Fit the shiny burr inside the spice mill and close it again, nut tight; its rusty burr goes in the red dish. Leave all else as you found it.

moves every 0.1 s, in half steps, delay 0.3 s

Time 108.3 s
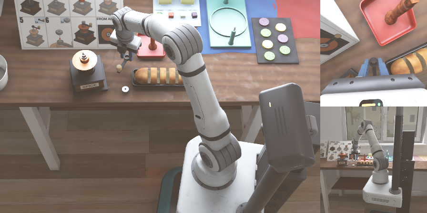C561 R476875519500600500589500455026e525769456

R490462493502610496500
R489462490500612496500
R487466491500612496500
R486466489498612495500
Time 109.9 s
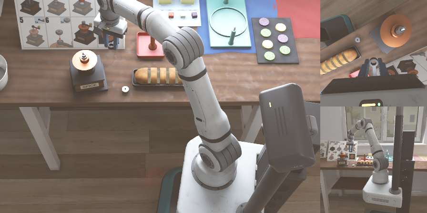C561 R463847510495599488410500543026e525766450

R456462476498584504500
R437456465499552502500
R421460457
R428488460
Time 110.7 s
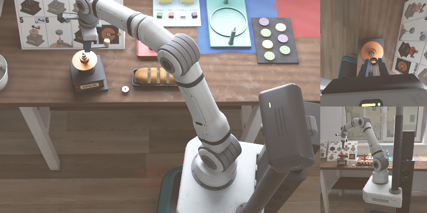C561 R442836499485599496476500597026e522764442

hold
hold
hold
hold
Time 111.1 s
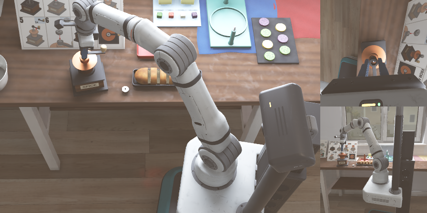C561 R440842498484599496476500597026e520766443

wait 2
R499504502
R499508502
R497506501
R497502501
R496500500
R496500500501502498500
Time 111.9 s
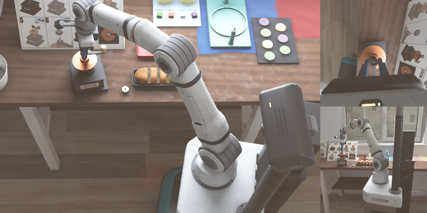C561 R440843498484599496476500597026e519766443

R496500498
R496502498501500498500
R499502497502500496500
R499504497501500494500
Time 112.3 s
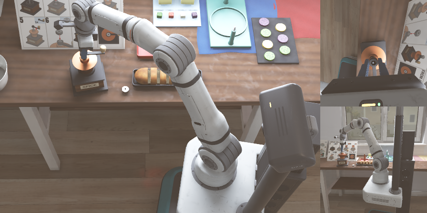C561 R439843498485599496477500597026e519766443

R500506500503500488500
R501506503504500482500
hold
R500500500501500494500
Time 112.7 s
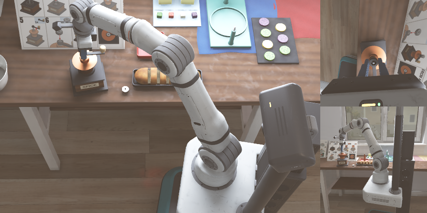C561 R439843498488599497477500597026e518767443

hold
hold
hold
R502506501502500496500
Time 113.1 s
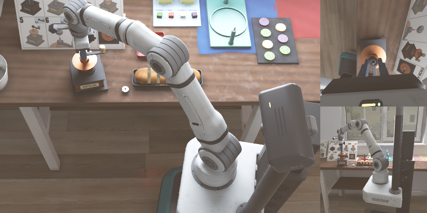C561 R439844498496600499477500597026e515769444

R503512499504500493500
hold
hold
hold
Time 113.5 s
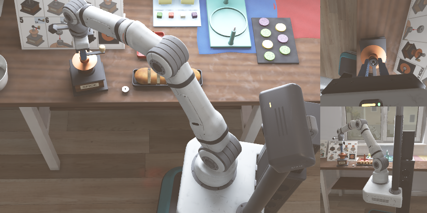C561 R439845498497600499477500597026e514769444

hold
R500500500498500499520
hold
hold
hold
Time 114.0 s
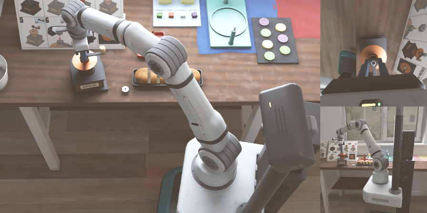C561 R439846498500600500477499597026e513769444

hold
hold
hold
hold
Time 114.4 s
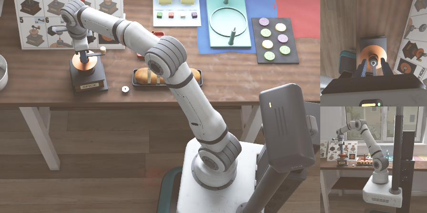C561 R439846498500600500477500597045e513770444

R503472499500482500500
R507446499500460500505
R523436494502428501500
R538452490500404500500
R553474483500390500497
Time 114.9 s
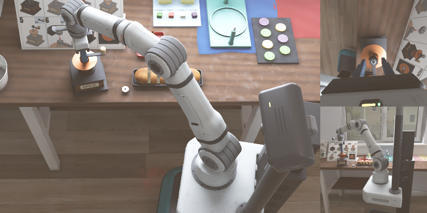C561 R440843498500600500469500595046e513769444

R558496482500388500500
R561514481500388500500
R558524482498388499500
R555534482498388499500
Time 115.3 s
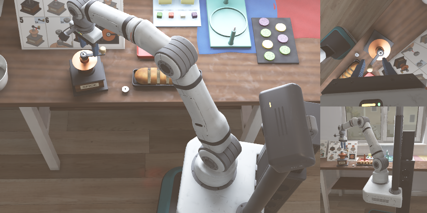C561 R448835495500600500416500554051e520764440

R551538483500388500500
R547544485500388500500
R545548486500388500500
R541552489500388500500
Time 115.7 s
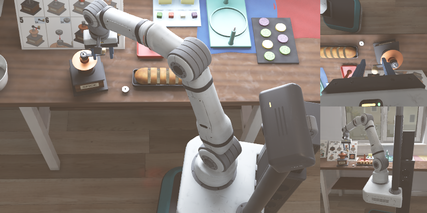C561 R460840492499600500402499478048e529759435

R537556487500394500500
R537574487501428498500
R539596488501466498500
R531604491500490500500
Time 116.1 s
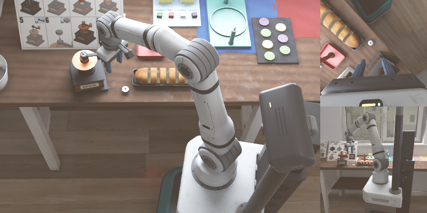C561 R469850489499600500447499415048e534757433

R521596493
R511570496500500500500
R505542498
R502518501
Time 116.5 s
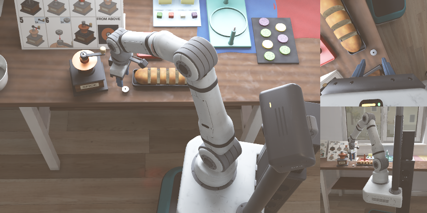C561 R475870487500600500469500405048e533758435

R500506500
hold
hold
hold
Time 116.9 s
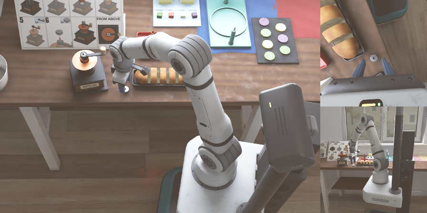C561 R476878487500600500469500405048e529760438

R500518500
R500534500
R500540500
R500532500
R500518500
hold
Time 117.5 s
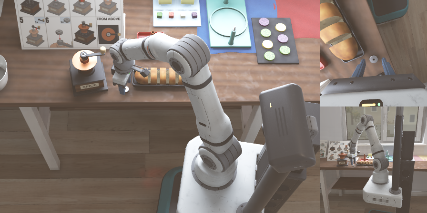C561 R476881486500600500469500405048e528761440

hold
R500500500500500500460
R500500500500500500460
R500500500500500500460
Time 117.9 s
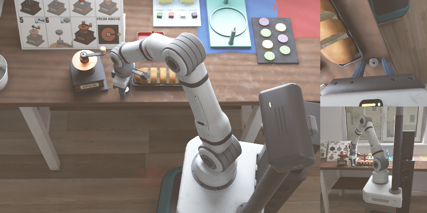C561 R476886486500600500469500405048e526762441

R500498500500500500460
hold
R500500500
hold
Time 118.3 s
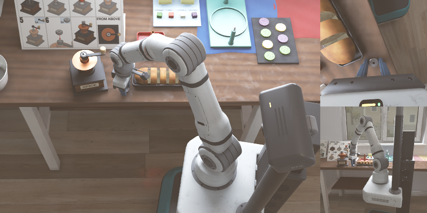C561 R476886486500600500469500405028e526762441

hold
R500480500
R500460500
R500454500
R500464500
R500478500
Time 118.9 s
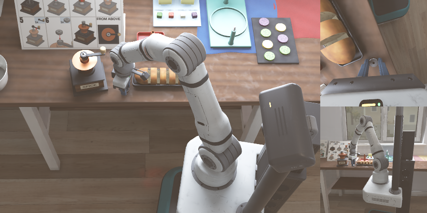C561 R476885487500600500469500405027e526762441

hold
hold
hold
hold
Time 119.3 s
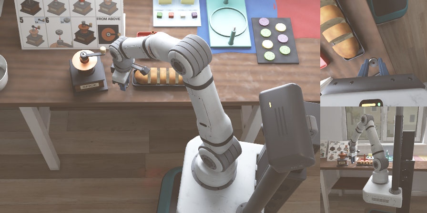C561 R476877486500600500469500405027e530760438

R500476500500472500500
R497452501500440500500
R496434500500414500500
R492434503500402500500
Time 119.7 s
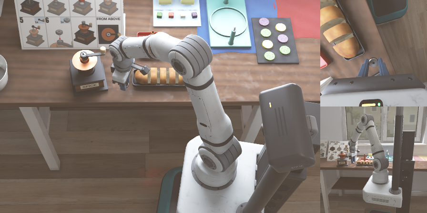C561 R476877486500600500470500404027e530760438

R489434504500396500500
R487434505500394500500
R484434506500392500500
R481436506500392500500
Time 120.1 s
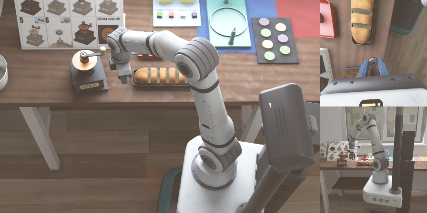C561 R475864487500600500532500405027e534757434

R476436508500392500500
R471438508500392500500
R469442509498394499500
R466444510498394499500
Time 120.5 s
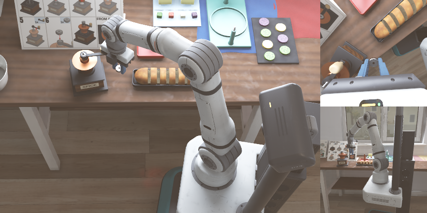C561 R472850488500600500589500454027e536756431

R461446512499392502500
R455448516499398502500
R439446519500430500500
R421448526500466500500
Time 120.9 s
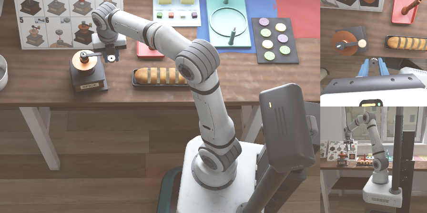C561 R465838490501600500596499528027e534757432

R406466528500488500500
R408492529
R435518519
R466530510
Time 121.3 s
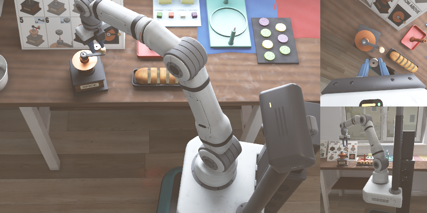C561 R451827494501600500576500565027e526760436

R491522505
hold
R500502500
hold
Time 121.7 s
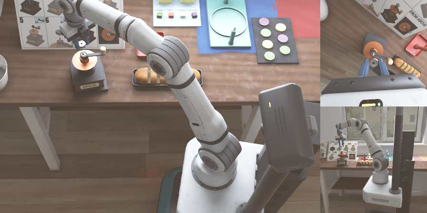C561 R440830498501600500575500566027e515768443

hold
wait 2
R500520500
R500540500
R500542500
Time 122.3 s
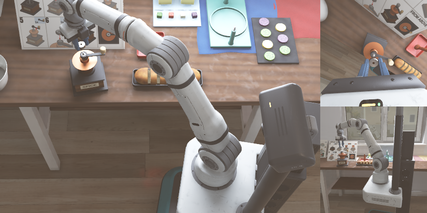C561 R440831498500600500576500566027e514768443

R500530500
R500520500
R500518500
hold
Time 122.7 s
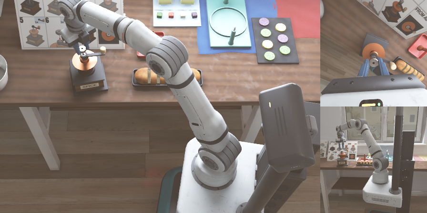C561 R439838498500600500576500565027e514769443

hold
hold
hold
hold
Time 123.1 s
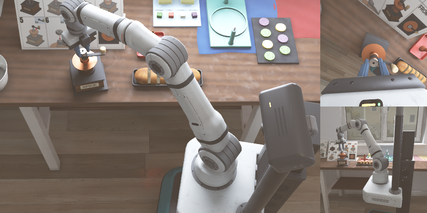C561 R439841498500600500576500565027e514769444

R500500500
R500502500500508500500
R500504500500546500500
R500504500500590500500
R500504500500612500500
R500504500500618500500
R500504500500618500500
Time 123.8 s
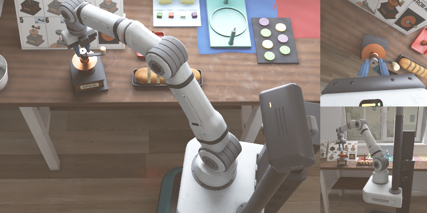C561 R439841498500600500587500549027e514769444

R500504500500618500500
R500504500501618498500
R500504500501620498500
R501502498501620498500
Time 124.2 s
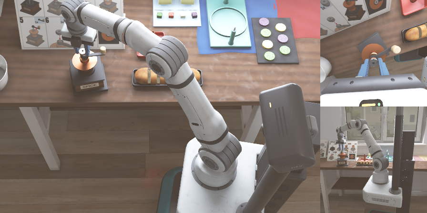C561 R439841498500600500595500469027e514769444

R501502498500618500500
R501502498500618500500
R501502498500618500500
R501502498501618498500
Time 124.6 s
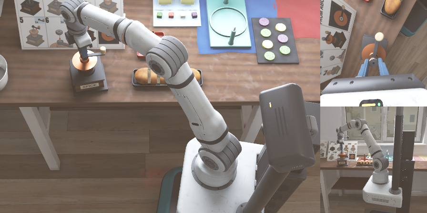C561 R439841498500600500540500408027e514769444

R501502498501618498500
R501502498500618500500
R501502498500618500500
R501502498500618500500
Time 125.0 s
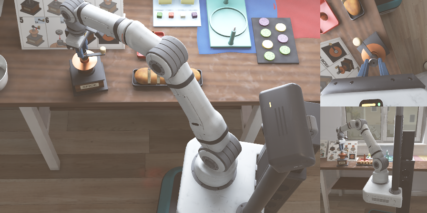C561 R439841498500600500459500409027e514769444

R501502498500618500500
R501502498500618500500
R501502498500618500500
R501502498500616500500
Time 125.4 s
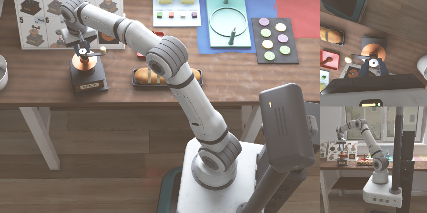C561 R439841498500600500405500469027e514769444

R501502498498616499500
R501502498498618499500
R501502498500618500500
R501502498501618498500
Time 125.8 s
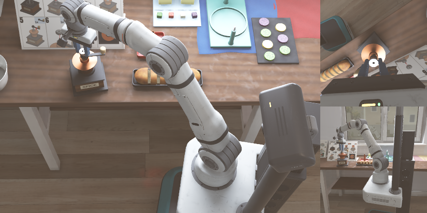C561 R439841498500600500413500549027e514769443

R501502498500618500500
R501502498500618500500
R501502498500610500500
R501502498498570499500
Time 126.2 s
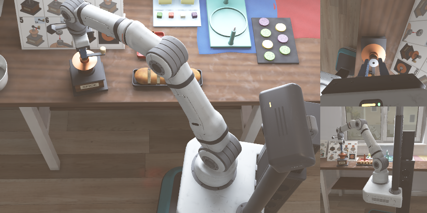C561 R439841498500600500478500598027e514769444

R501502498498528499500
hold
hold
hold
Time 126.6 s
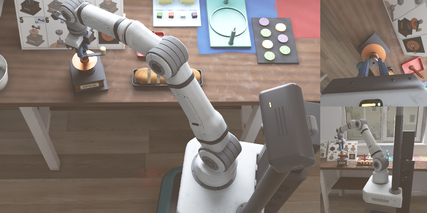C561 R439841498500600500539500592027e514769444

R501502498500500500514
R501502498500500500511
hold
hold
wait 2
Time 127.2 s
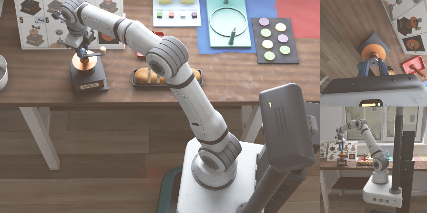C561 R439841498500600500541500591027e514769443

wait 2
R499498502500482500500
R499498502500462500500
R499498502500430500500
R500498500500404500500
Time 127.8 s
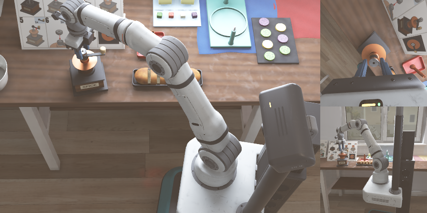C561 R440842497500600500540500592038e514769443

R500498500500390500500
R500500500500388500500
R500500500500388500500
R500500500498388499500
